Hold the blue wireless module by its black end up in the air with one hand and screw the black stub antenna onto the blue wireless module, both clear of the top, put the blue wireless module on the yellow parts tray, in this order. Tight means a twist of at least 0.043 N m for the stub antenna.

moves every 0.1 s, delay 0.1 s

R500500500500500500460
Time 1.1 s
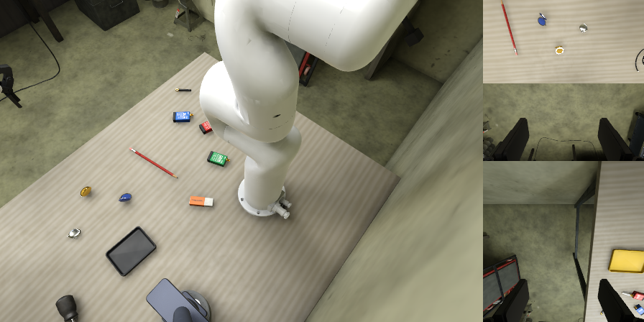C562 R579638404500600500435500424089e514548324 L375629344500600500435500424089e392560238

R495501503500495500460
R487502507500488500460
R474505515500477500460
R462506521500465500460 L500500500
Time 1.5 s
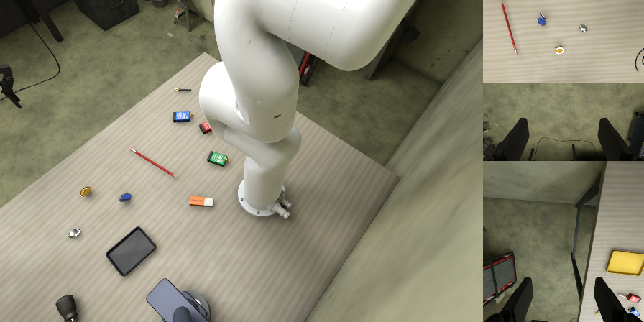C562 R576639406500600500443500418077e514548323 L375629344500600500435500424089e392560238

R452508525500457500460
R449508524500455499460
R446509523500455500467
R445509521500455500500
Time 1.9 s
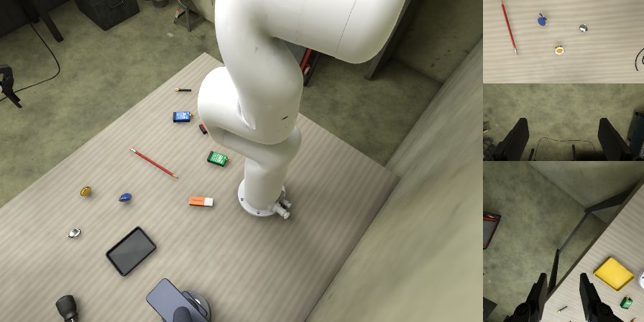C562 R558642415501600500497500400041e514548323 L375629344500600500435500424089e392560238

R444510518500455500500
R443510516500455500500
R442508515500455500500
R440509512500455500500
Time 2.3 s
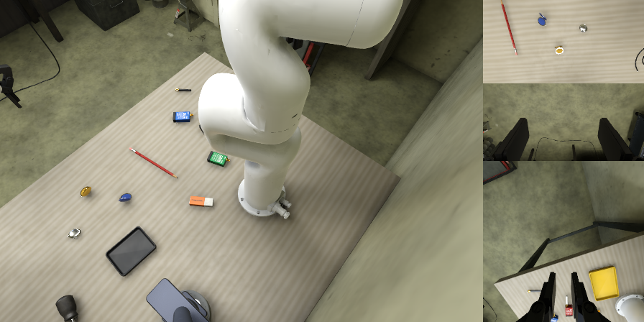C562 R533646423501600500562499422022e514548324 L375629344500600500435500424089e392560238

R439509509500455501500
R438510506500454501500
R439509504500454500500
R438509502500454500500
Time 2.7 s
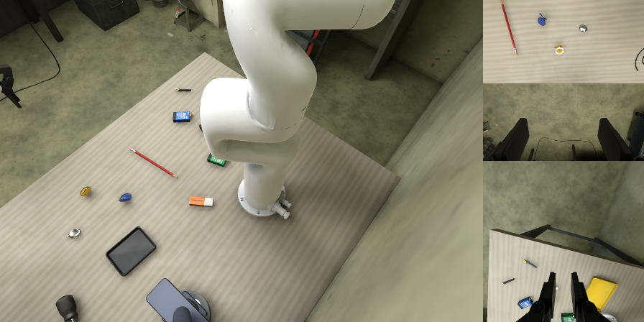C562 R508649426501600500596499473022e513548327 L375629344500600500435500424089e392560238

R439509499500456501500
R438509497500455501500
R438509494500455500500
R439509492500455500500
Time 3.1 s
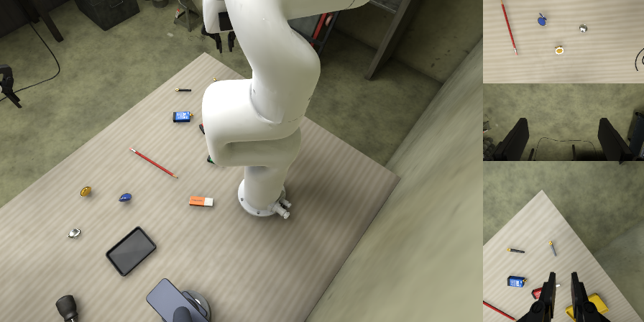C562 R487652425501600500596499526022e513548330 L375629344500600500435500424089e392560238

R439510488500455501500
R441510487500456501500
R445514486500456501500
R452520486500458500500
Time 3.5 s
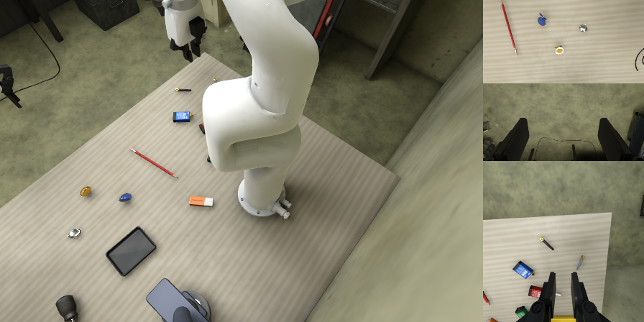C562 R463656421500600500563500577022e510549336 L375629344500600500435500424089e392560238

R464529488500462500500
R475536492500466501500
R488536495500475501500e495507526
R496529498500484500500
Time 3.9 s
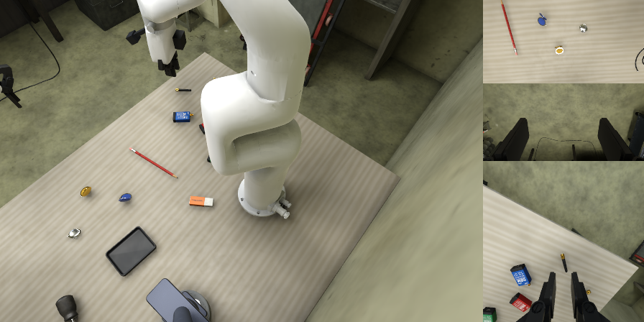C562 R450668417500600500518500598022e506551345 L375629344500600500435500424089e392559238

R499516500501491501500
R501508500
R501503500500499500500
R500501500
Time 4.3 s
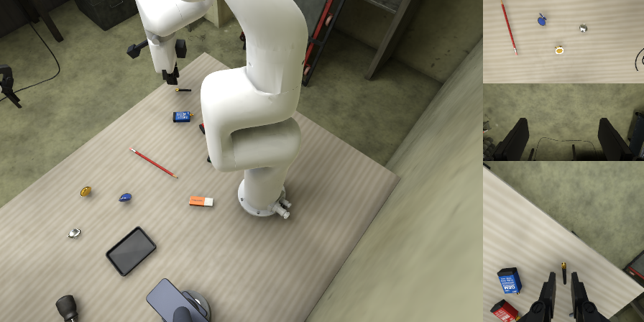C562 R449674416500600500506500600022e505553350 L375629343500600500435500424089e392559238

hold
hold
hold
R501508500500498500500
R501516501500497500500
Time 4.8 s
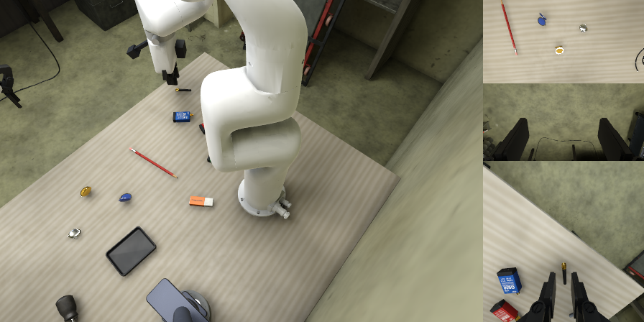C562 R449674416500600500506500600022e505553351 L375629344500600500435500424089e392560238

R502525500500496500500
R501524501
R501520500500498500500
R500513500
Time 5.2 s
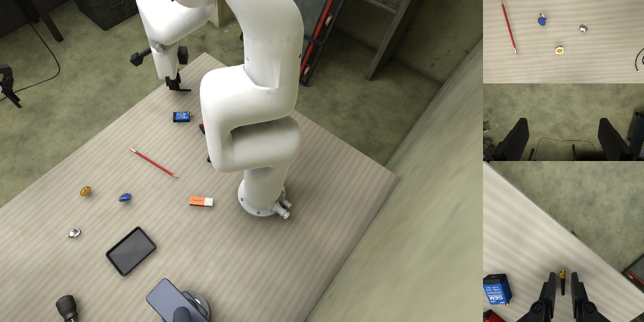C562 R450682417500600500502500600022e504555356 L375629344500600500435500424089e392560238

R499506501
R499503500
R500501500
hold
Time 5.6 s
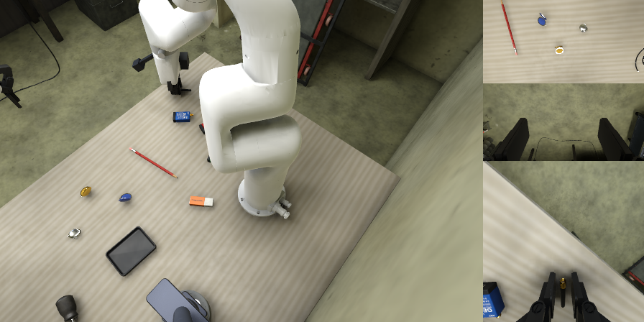C562 R450686417500600500501500600022e503557359 L375629344500600500435500424089e392560238

hold
R500500500500500500478
hold
hold
hold
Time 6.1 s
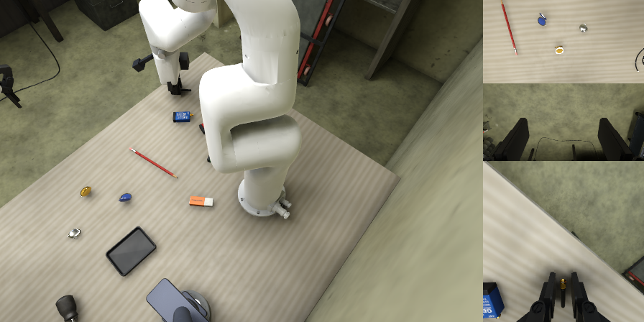C562 R450686417500600500501500600019e503557359 L375629344500600500435500424089e392560238

hold
hold
hold
hold
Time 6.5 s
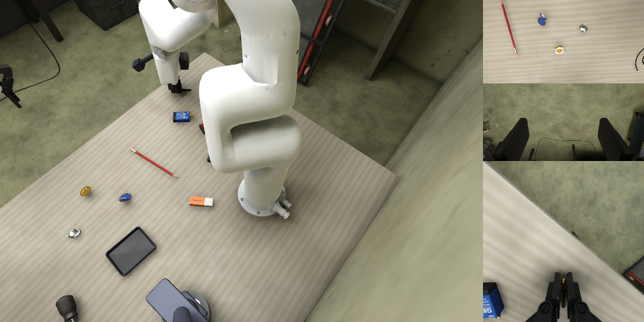C562 R450686417500600500501500600008e503557359 L375629344500600500435500424089e392560238

hold
hold
R500490500500502500500 L502501497498494497460
R499480499500505500500 L504501494496486493460
R497465498500511500500 L507503490493475489460
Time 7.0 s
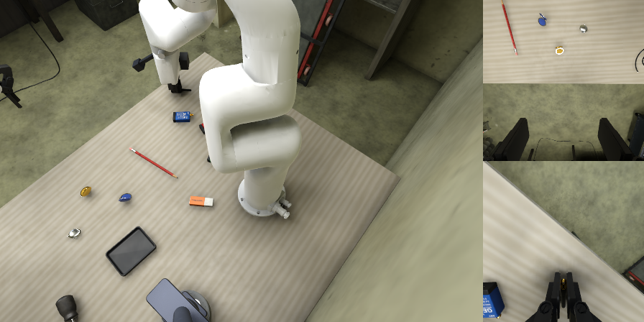C562 R450685416500600500502500600008e503556358 L375629343501600499436500423089e392560238

R495461494498517499500 L510503488491467486460
R490460490497525498500 L513504486488463483460
R484468484496531497500 L513504487486462483460
R480476479496537497500 L513505488484462483460
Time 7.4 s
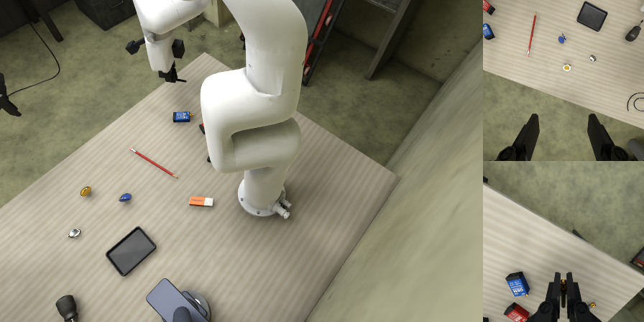C562 R448671415501600499524501597008e505552348 L379630339520598492472498404062e390561240

R478479476496540497500 L514503490483463484468
R476482472495542496500 L513503491481463484500
R475482471495543496500 L512504492480464483500
R474482469494544495500 L513504494479465483500
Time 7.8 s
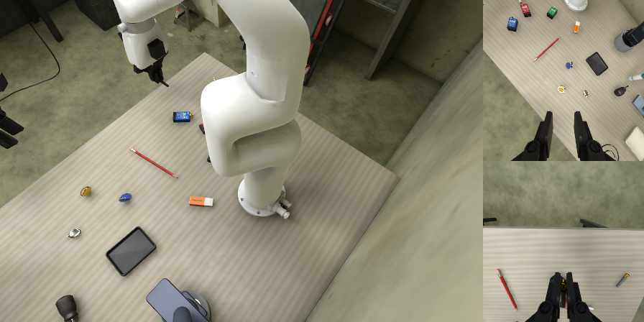C562 R438661404503600491575504566008e504551343 L385631334549586488525473407022e385564241

R474482467494543495500 L511503496478466483500
R473482464493543494500 L511503497476467483500
R473482461492543493500 L509504498475467482500
R474482460492542492500 L507503500475468482500
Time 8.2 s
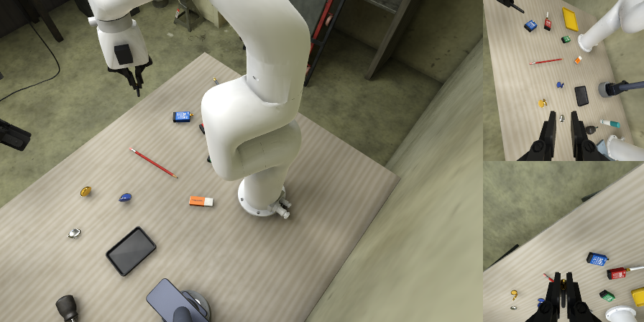C562 R429655392502599483598501520008e503550340 L389633333569572491550444434021e382565241

R474482458491542491500 L506503502474470481500
R473482454490541490500 L504503504473471480500
R474481452490541489500 L501504505472472480500
R475481450489540487500 L499503506472473479500
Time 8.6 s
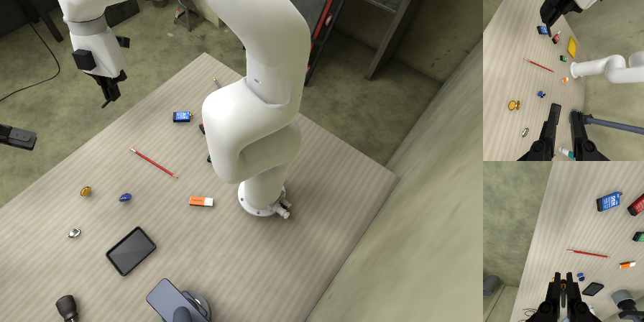C562 R419648376500596471593489464008e502550338 L392634333586551502551416483021e379566241

R476480449488539485500 L497503507472474477500
R479481449488536484500 L494503508473476477500
R482483453488532485500 L493502508476480478500
R487488464491524489500 L493502506482485483500
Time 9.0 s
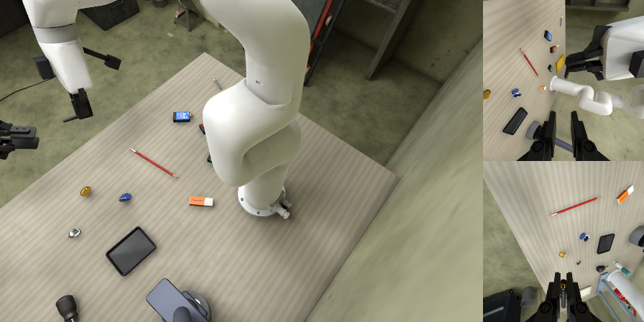C562 R410640356499590457559466427008e501550337 L391635336594528519522407531021e375568241

R492492477494515493500 L494503503488490488500
R496496488496508496500 L497500503495495494500
R498498495498504498500 L499500501498498497500
R499500499 L500500500
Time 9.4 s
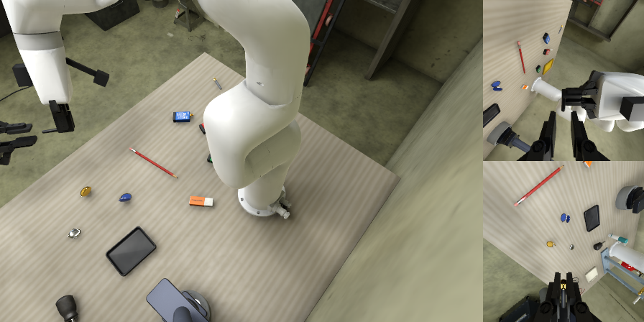C562 R406636345498586449535453419008e500550336 L389635338594516529499413550021e373570241

hold
hold
L504501501
L508502503
L514502504
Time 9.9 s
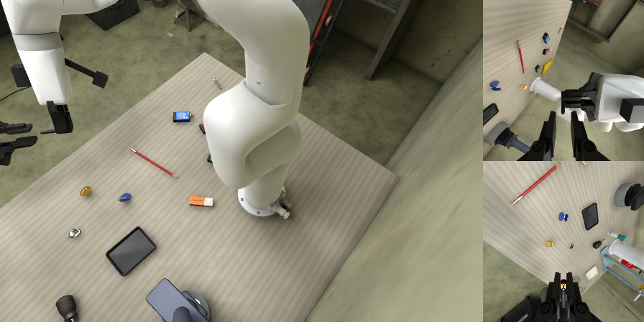C562 R406636344498586449533452419008e500550336 L389636338594515530498413550021e373570241

L516502505
L516502505
L516503505
L512502504
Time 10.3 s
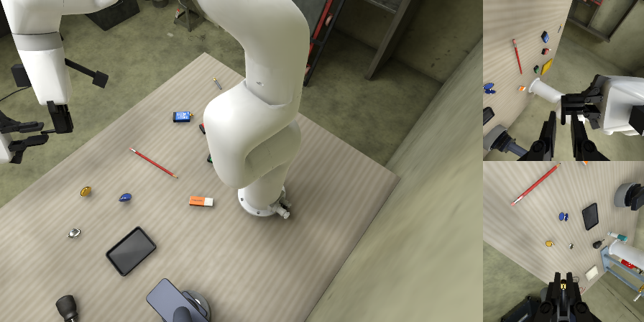C562 R406636345498586449533452419008e500550336 L395637340594515529498413550021e375569241

L508501503
L504500501
hold
hold
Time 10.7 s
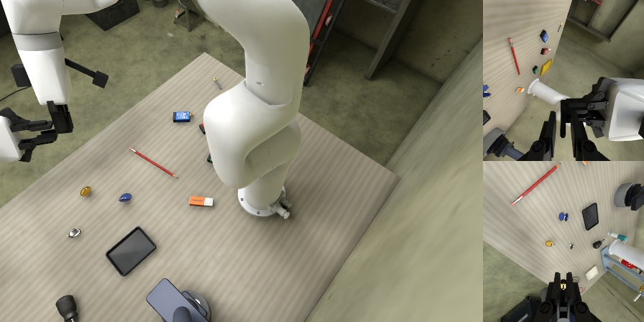C562 R406636345498586449533452419008e500550336 L398637341594515529498413550021e375569242

L499500500500500500479
hold
hold
hold
